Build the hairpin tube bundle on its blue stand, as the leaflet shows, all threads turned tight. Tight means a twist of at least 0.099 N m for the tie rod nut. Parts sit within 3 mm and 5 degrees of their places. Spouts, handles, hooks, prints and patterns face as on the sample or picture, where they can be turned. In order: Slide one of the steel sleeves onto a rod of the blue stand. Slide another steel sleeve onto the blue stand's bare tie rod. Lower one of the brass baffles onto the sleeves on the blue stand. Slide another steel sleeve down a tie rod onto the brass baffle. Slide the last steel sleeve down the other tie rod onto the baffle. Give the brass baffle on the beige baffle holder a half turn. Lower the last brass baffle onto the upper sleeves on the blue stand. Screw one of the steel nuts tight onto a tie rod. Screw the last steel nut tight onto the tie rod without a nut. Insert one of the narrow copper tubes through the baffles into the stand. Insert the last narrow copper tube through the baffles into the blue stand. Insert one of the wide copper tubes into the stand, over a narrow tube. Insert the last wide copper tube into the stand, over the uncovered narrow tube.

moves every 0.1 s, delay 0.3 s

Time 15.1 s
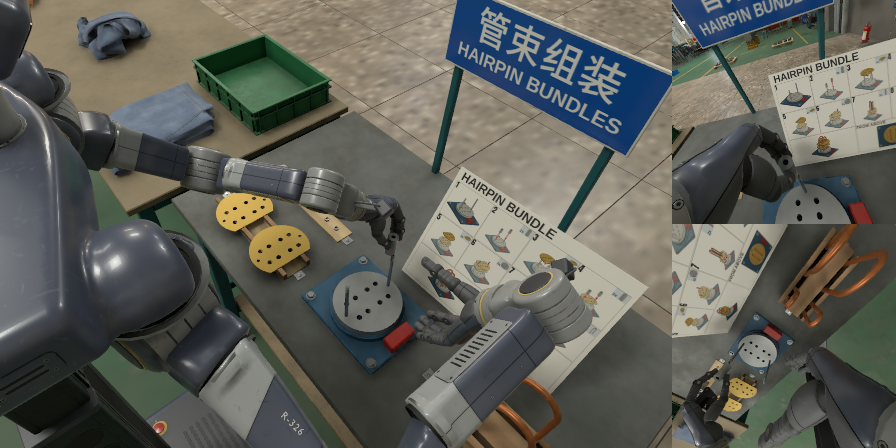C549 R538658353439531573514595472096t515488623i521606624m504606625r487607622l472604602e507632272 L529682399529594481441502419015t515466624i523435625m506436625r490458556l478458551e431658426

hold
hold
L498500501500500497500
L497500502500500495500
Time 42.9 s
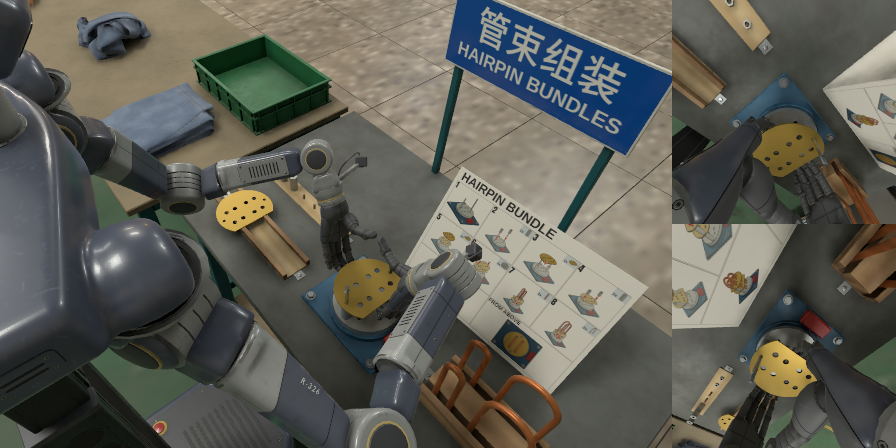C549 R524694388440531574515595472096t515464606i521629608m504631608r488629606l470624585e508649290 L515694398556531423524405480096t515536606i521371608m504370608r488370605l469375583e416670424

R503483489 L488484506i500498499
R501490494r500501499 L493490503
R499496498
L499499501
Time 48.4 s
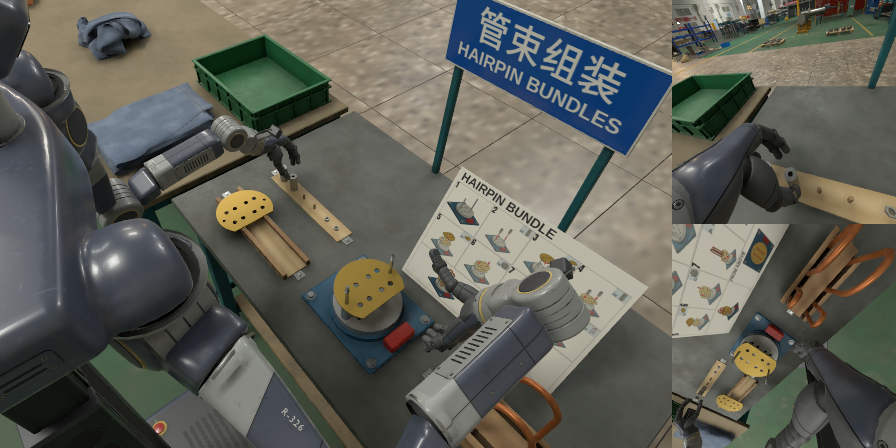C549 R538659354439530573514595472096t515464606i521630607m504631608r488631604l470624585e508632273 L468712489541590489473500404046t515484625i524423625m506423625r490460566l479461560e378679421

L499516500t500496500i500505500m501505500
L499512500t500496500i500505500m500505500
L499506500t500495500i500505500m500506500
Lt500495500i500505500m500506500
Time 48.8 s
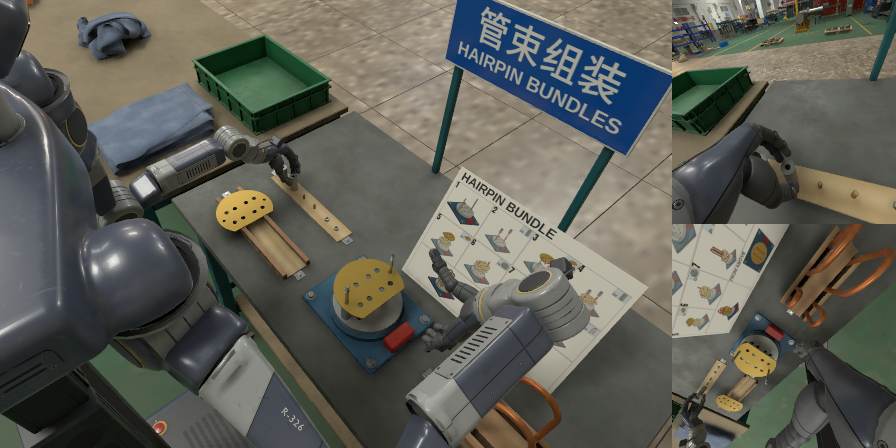C549 R538659354439530573514595472096t515464606i521630607m504631608r488631604l470624585e508632273 L468720489541591488472500404033t515478625i524430625m506431626r490460566l479461560e379679420

Lt500495500i500505500m500506500
Lt500495500i500505500m500501500
Lt500498500i500505500
Lt500497499i500502499m500503499
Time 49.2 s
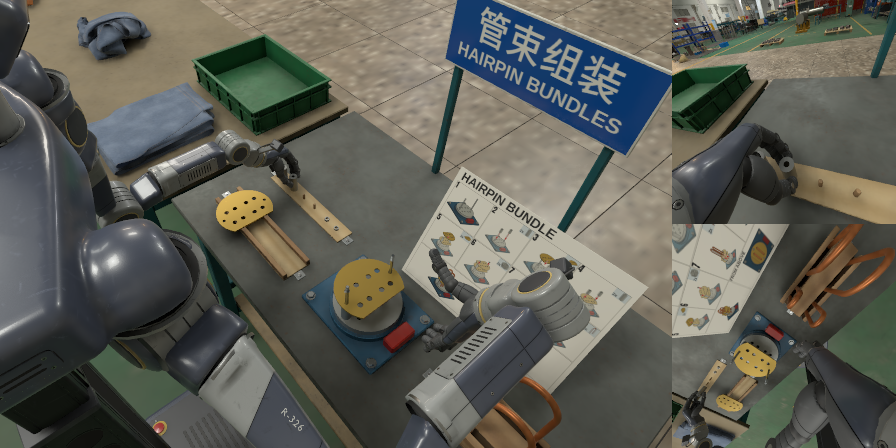C549 R538659354439530573514595472096t515464606i521630607m504631608r488631604l470624585e508632273 L468723489541591488472500404020t515472625i524436625m507437626r491460566l479461560e379679419

Lt500491497i499504498m500506498r500500498l500500498
Lt501486496i499506498m499508497r500500497
Lt501485496i499507498l500500497
L499498500m499508497r500500497
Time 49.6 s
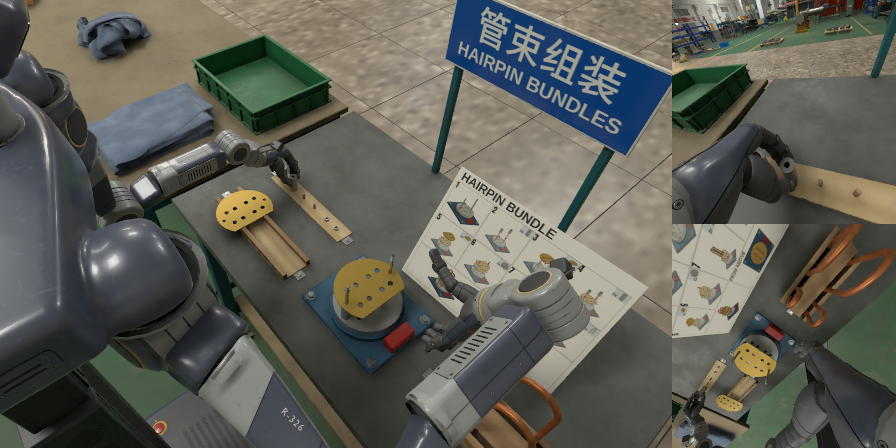C549 R538659354439530573514595472096t515464606i521630607m504631608r488631604l470624585e508632273 L468723489541591488472500404017t515471625i524438626m507439626r491460566l479461560e379679419

L499489500t502486496r500500497l501500497
L500477499
L505468491500501500500i498507498r499500497l500499498
L511466480501502500500t502487496m500507497l500500498e501498505
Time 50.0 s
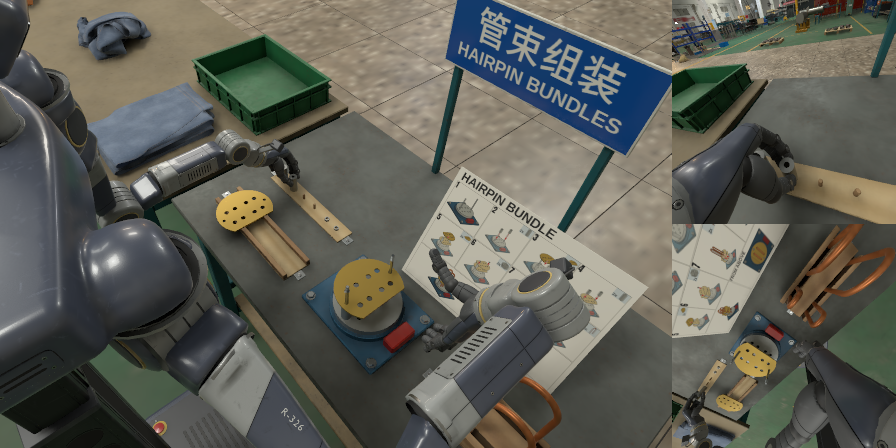C549 R538659354439530573514595472096t515464606i521630607m504631608r488631604l470624585e508632273 L468722489540591488472500404015t515469624i524439625m506439626r491460562l479461556e379679419

L519472470501504500500t502486496m500507497r500499497l500500498
L524479462501505501500l500499498
L527482458500506501500r500499498
L526482458500506501500l500499499
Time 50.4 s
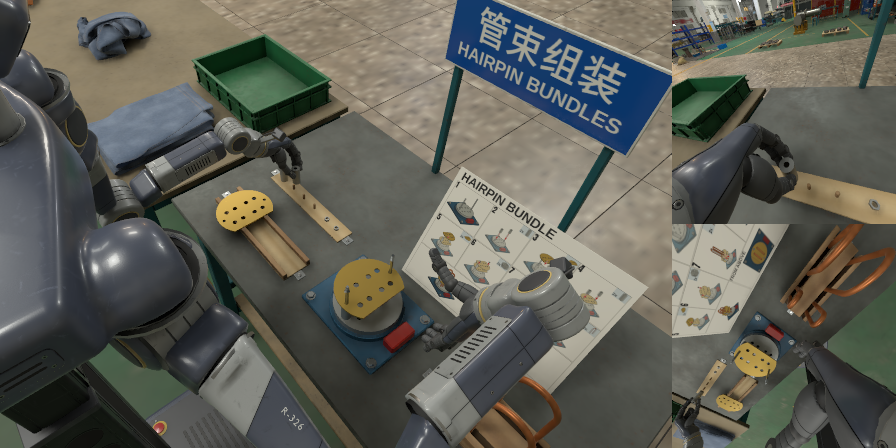C549 R538659354439530573514595472096t515464606i521630607m504631608r488631604l470624585e508632273 L472709483540591488470501405015t515469624i523438626m506440626r490460559l479460553e379679420

L526481459501505501500
L526481458501505500500r500499499l500499499e515495514
L526482458500506500500
L526482459500506501500
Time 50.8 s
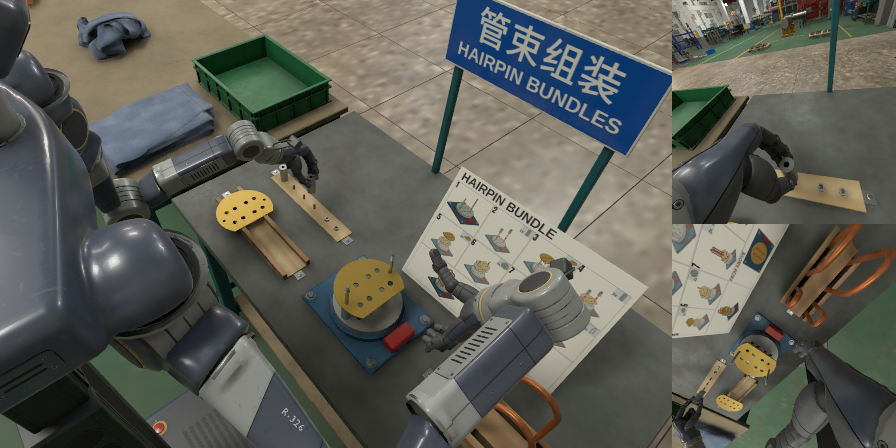C549 R538659354439530573514595472096t515464606i521630607m504631608r488631604l470624585e508632273 L484701465537592486462501407015t515469624i523438626m506440626r490459557l478459552e383679421

L526481459501505501500t501486496i499508497r499499499
L526481459501505501500
L526482458500506500500e532486513
L526482458500506500500e534484511
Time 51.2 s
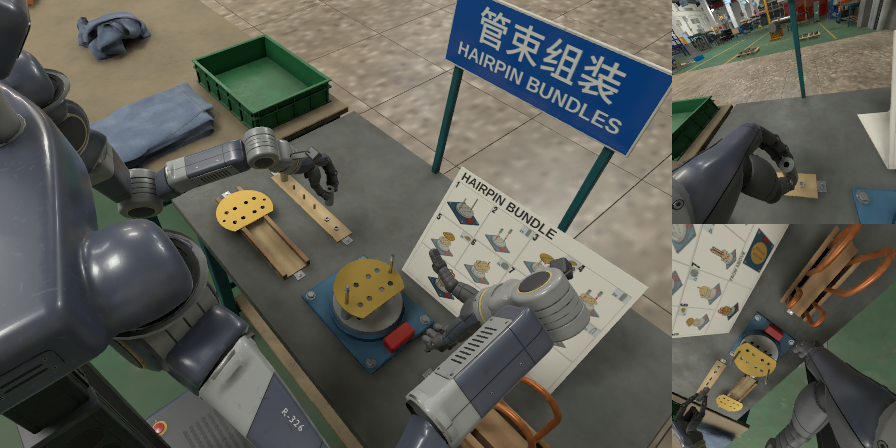C549 R538659354439530573514595472096t515464606i521630607m504631608r488631604l470624585e508632273 L497694446535592484455501411015t515469624i523438626m506440626r490458556l478458551e391676427

L526482459501506501500e537483506
L526482459501505501500e539482501
L527485458500504500500e539482496
L527489458500504500500e537482491
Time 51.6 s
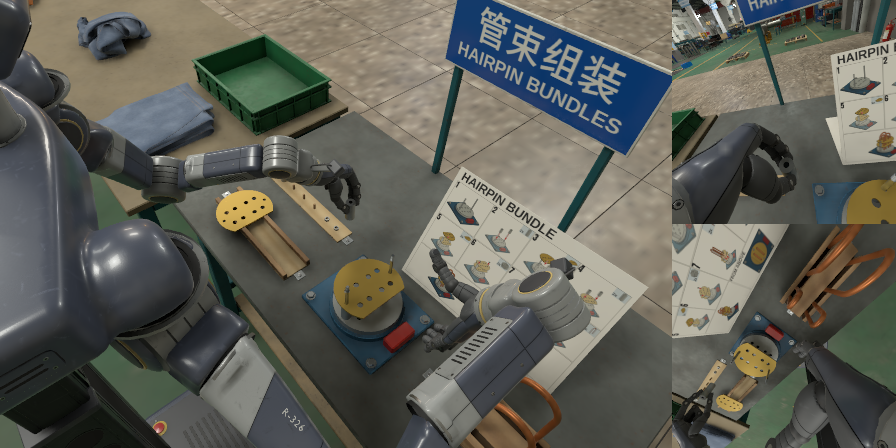C549 R538659354439530573514595472096t515464606i521630607m504631608r488631604l470624585e508632273 L509686428532593482447502415015t515469624i523439625m506440626r490457556l478458551e405671432

L527495460500503500500e534484487
L525500465500502500500e530486485
L518502474e521490487
L511502484
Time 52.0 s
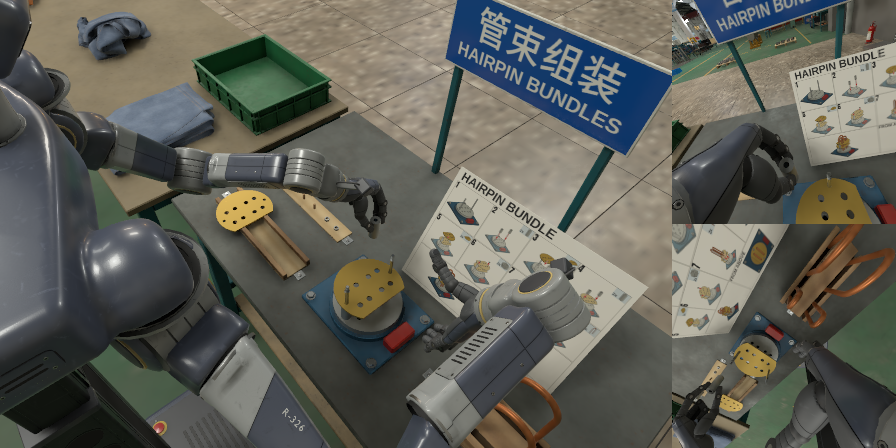C549 R538659354439530573514595472096t515464606i521630607m504631608r488631604l470624585e508632273 L522681409530594481442502419015t515469624i523439625m506440626r490457556l478458551e422663430

L504501493
hold
hold
L498499500
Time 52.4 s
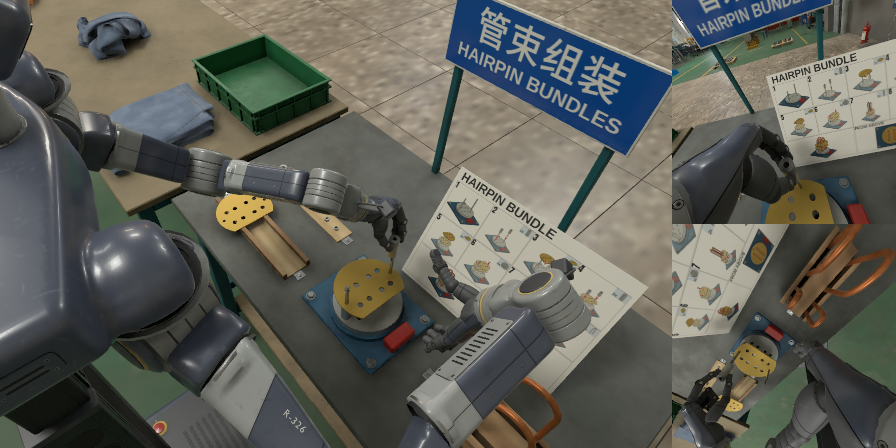C549 R538659354439530573514595472096t515464606i521630607m504631608r488631604l470624585e508632273 L530682399529594481441502419015t515469624i523439625m506440626r490457556l478458551e432658425

hold
hold
L499500501500500498500
L499502502499500497500
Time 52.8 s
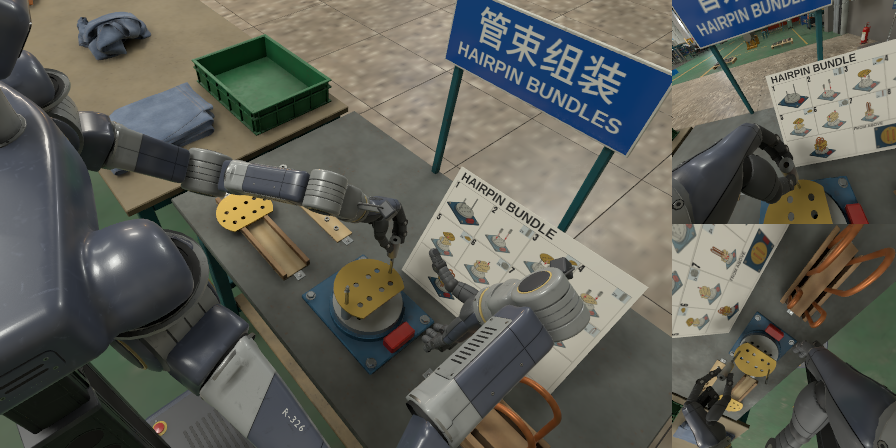C549 R538659354439530573514595472096t515464606i521630607m504631608r488631604l470624585e508632273 L530682399530593480441502419015t515469624i523439625m506440626r490457556l478458551e432658424

L498503502
L498503501
L498504500
L499504499
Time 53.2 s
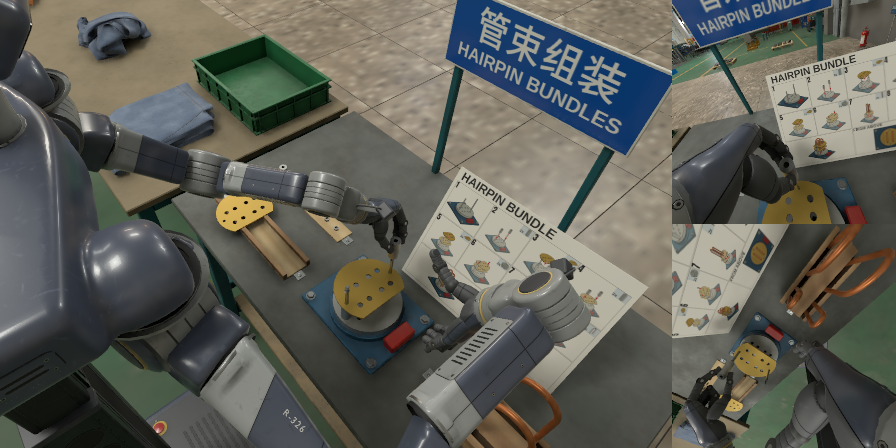C549 R538659354439530573514595472096t515464606i521630607m504631608r488631604l470624585e508632273 L530683399532593480441503419015t515469624i523439625m506440626r490457556l478458551e431659425

L499502499
L498500500
hold
hold
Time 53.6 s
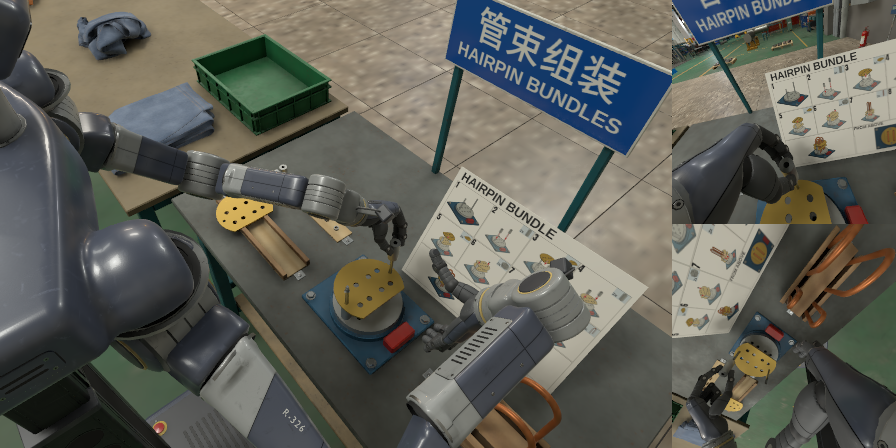C549 R538659354439530573514595472096t515464606i521630607m504631608r488631604l470624585e508632273 L530685399532593480441503419015t515469624i523439625m506440626r490457556l478458551e430660424

L498510500500500499500
L498521500
L498525501m500508496
L498523501
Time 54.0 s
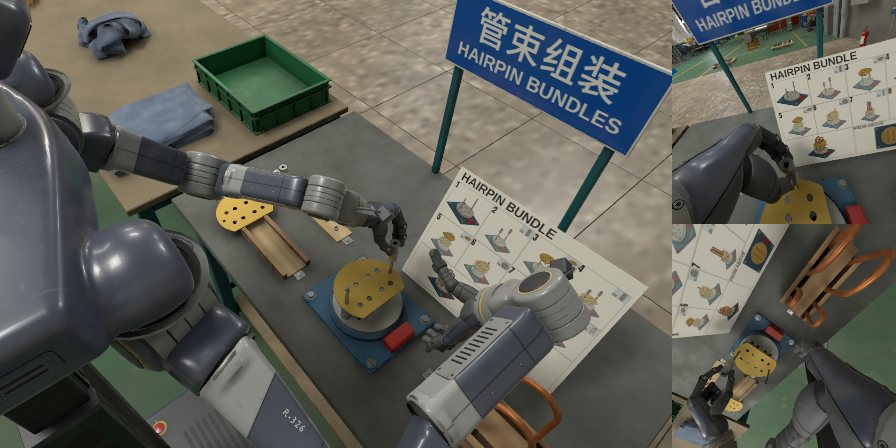C549 R538659354439530573514595472096t515464606i521630607m504631608r488631604l470624585e508632273 L530686399532592480441503419015t515469624i523439625m506440626r490457556l478458551e430660424

L498518500
L498512500e499501501
L498505500e500499502
hold
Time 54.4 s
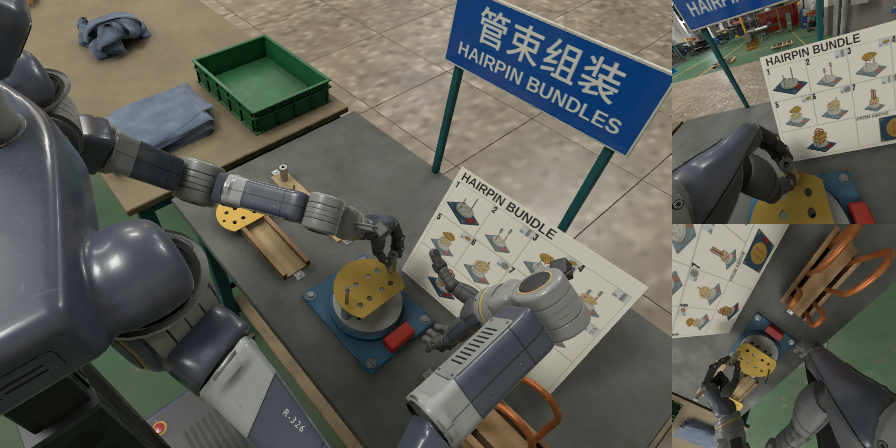C549 R538659354439530573514595472096t515464606i521630607m504631608r488631604l470624585e508632273 L530697399532592480441503419015t515469624i523439625m506440626r490457556l478458551e427663423

hold
hold
Lt501493498i500504499m500504498
Lt500501500i500501500m500501500
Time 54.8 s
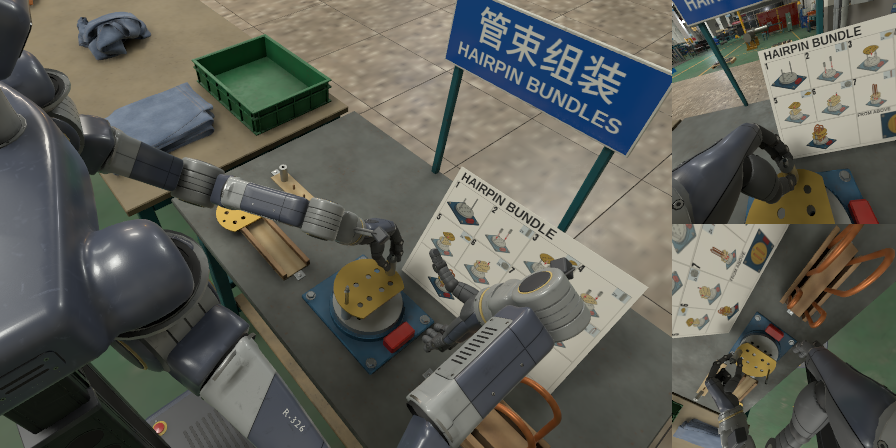C549 R538659354439530573514595472096t515464606i521630607m504631608r488631604l470624585e508632273 L530699399533592480441503419015t515469624i523439625m506440625r490457556l478458551e426664423

L498498501t500501500i500498500m500498500
L498497501t500502500i499497500m500497500
Lt500503500i500496500m500496500
L497496501t500507500i500493500m500491500r500501502l500501501
L494487503t500512500i500488500m500486500r501503503l501503503
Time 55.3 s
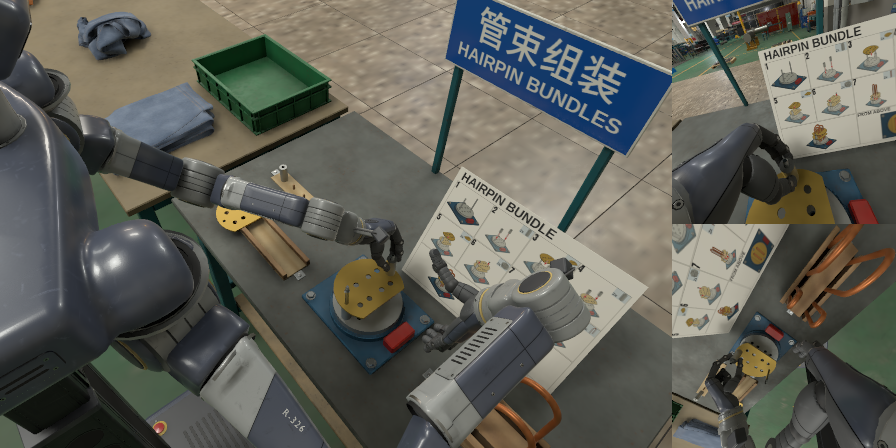C549 R538659354439530573514595472096t515464606i521630607m504631608r488631604l470624585e508632273 L530699399533592480441503419018t515471625i524438625m507439626r490457556l478458551e426664423

L490477506t500509500r500502506l500501504
L485469511i500493500r500501504l500501503
L480468517500499500500r500500503l500499504
L475481529499497500500r500500502l501501504e481505514
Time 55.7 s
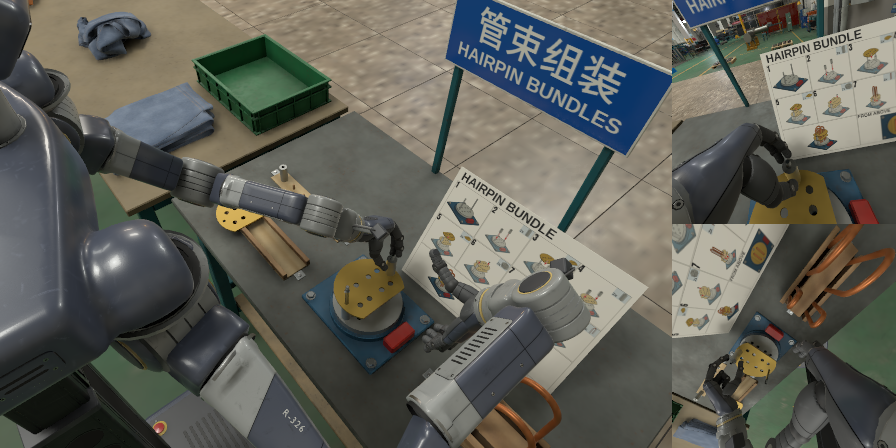C549 R538659354439530573514595472096t515464606i521630607m504631608r488631604l470624585e508632273 L529696400533592480441503419034t515478625i523429625m507429626r490459558l478460552e426664424

L472497538499496500500r500500502l501501504e471511514
L470507542500496500500r500500502e465514509
L471509542500496499500r500500502e464515504
L471509542499496499500r500500502e465514501
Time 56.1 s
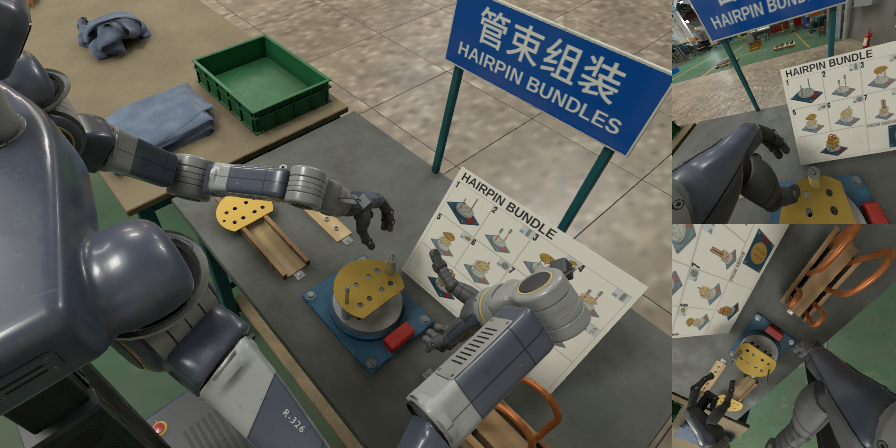C549 R538659354439530573514595472096t515464606i521630607m504631608r488631604l470624585e508632273 L521685408533592480443503418046t515484625i523423625m507423626r490460562l478460557e421665428

L471509542499496500500e467512498
L471509542500495500500e469510495
L471510542500495500500
L471510543500496500500
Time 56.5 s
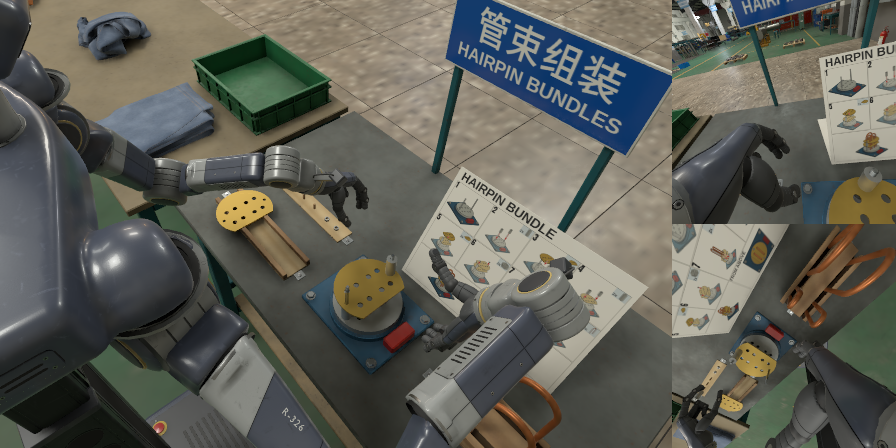C549 R538659354439530573514595472096t515464606i521630607m504631608r488631604l470624585e508632273 L508688427535592481448502415046t515484625i523423625m507423626r490460565l479461560e404672431

L471509543499496500500
L471509542499495499500
L471509542500495499500e482504493
L471510542500495500500
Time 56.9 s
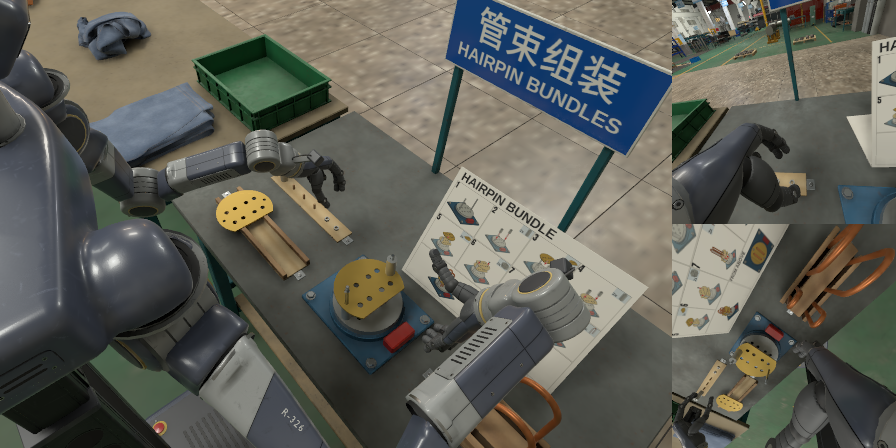C549 R538659354439530573514595472096t515464606i521630607m504631608r488631604l470624585e508632273 L496693445537592483454502411046t515484625i523423625m507423626r490460566l479461560e391676427

L471512542499496500500
L471513542499496500500
L471515542500495500500
L472517540500495499500e491498502
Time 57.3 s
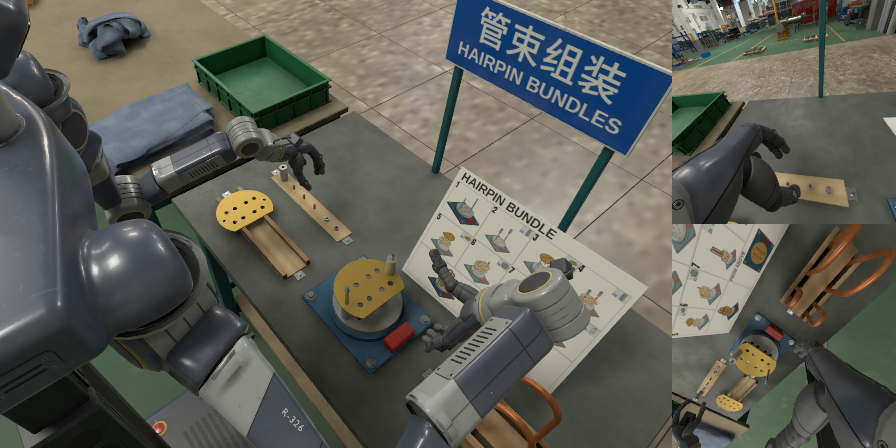C549 R538659354439530573514595472096t515464606i521630607m504631608r488631604l470624585e508632273 L484697464539591485461501408046t515484625i523423625m507423626r490460566l479461560e383678423

L473518539500496499500
L474518537500496500500
L477516533500496500500
L482512525500497500500
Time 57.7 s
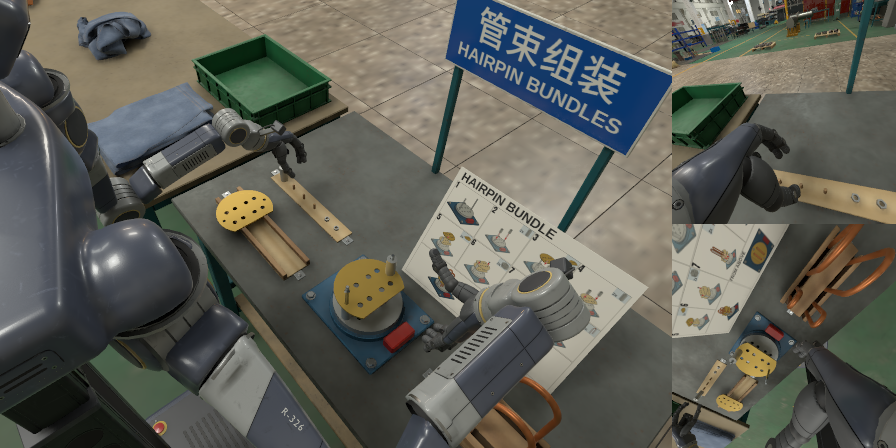C549 R538659354439530573514595472096t515464606i521630607m504631608r488631604l470624585e508632273 L472704482540591486467501406046t515484625i523423625m507423626r490460566l479461560e379679422

L488508516
L494503508500499500500
hold
L499500499
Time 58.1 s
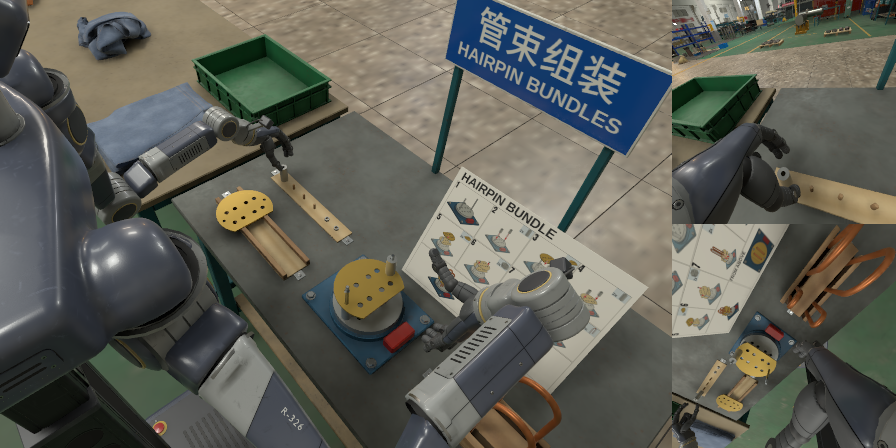C549 R538659354439530573514595472096t515464606i521630607m504631608r488631604l470624585e508632273 L462711497541590488471500404046t515484625i523423625m507423626r490460566l479461560e376677424

hold
L499501499t500495500i500504500m500505500
L499507499i500505500m500506500
L499514499t500495500i500505500m500506500
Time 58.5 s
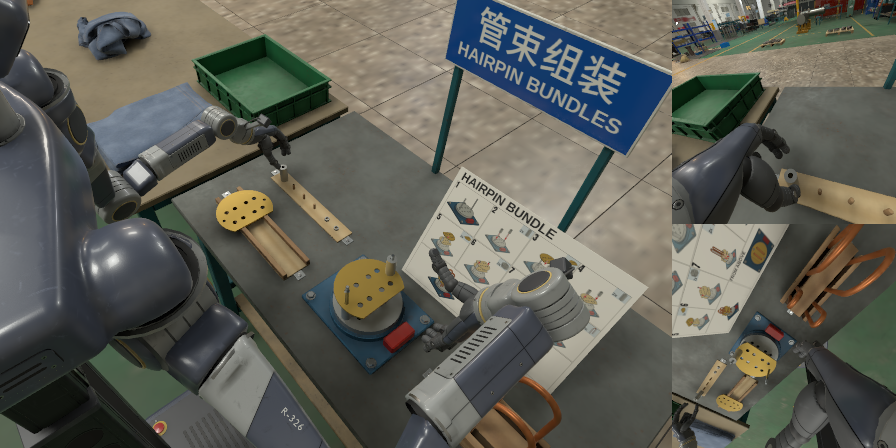C549 R538659354439530573514595472096t515464606i521630607m504631608r488631604l470624585e508632273 L461712499541590488472500404046t515484625i523423625m507423626r490460566l479461560e376677425

L499518500t500495500i500505500m500506500
L499519500t500496500i500505500m500506500
L499516500t500495500i500505500m500506500
L499512499t500495500i500505500m500506500
